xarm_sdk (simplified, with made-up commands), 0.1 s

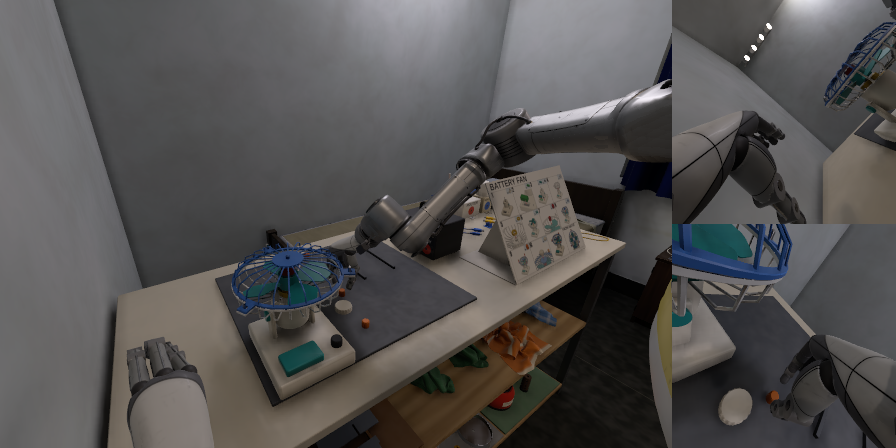R 644 -206 51, 0 0 -100, 100 8 0, 15, tips 15 29 134, 16 73 136, 7 47 80, -11 43 72. L 544 256 157, 81 -3 -59, -56 29 -78, 104, tips 9 10 133, 25 -112 135, 7 -113 135, -11 -113 131. Base. Camera 210 315 507, 60 -69 -39, -76 -65 -1
right.set_servo_cartesian([643.9, -206.2, 51.4, 180.0, 0.0, 94.5])
right.set_gripper_position(123)
right.move_thumb(14.9, 28.6, 134.4)
right.move_index(16.2, 72.8, 135.8)
right.move_middle(6.6, 46.8, 80.0)
right.move_ring(-10.8, 43.5, 71.6)
left.set_servo_cartesian([543.6, 255.7, 156.5, -127.1, 12.5, -101.1])
left.set_gripper_position(850)
left.move_thumb(8.8, 9.9, 133.1)
left.move_index(24.9, -112.4, 134.9)
left.move_middle(6.5, -112.6, 135.3)
left.move_ring(-11.4, -113.2, 131.3)
base.move(0.0, 0.0, 0.0)

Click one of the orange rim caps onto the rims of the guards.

right.set_servo_cartesian([645.0, -206.5, 34.3, 179.9, 0.0, 94.5])
right.set_gripper_position(120)
right.move_thumb(15.3, 28.7, 134.6)
right.move_index(16.7, 73.0, 135.8)
right.move_middle(6.5, 46.9, 80.5)
right.move_ring(-11.5, 43.5, 71.3)
left.set_servo_cartesian([543.9, 255.5, 156.5, -127.1, 12.5, -101.1])
left.move_middle(6.5, -112.5, 135.3)
